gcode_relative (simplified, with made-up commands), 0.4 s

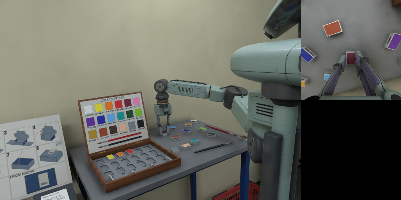R 801 71 26, 0 0 -100, 25 97 0, 24. Base. Camera -176 548 422, 90 -38 -20, -40 -92 -6

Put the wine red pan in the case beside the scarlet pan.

G91 G1 X-4.3 Y0.4 Z19.3 A0.0 B0.0 C0.5 S14.0
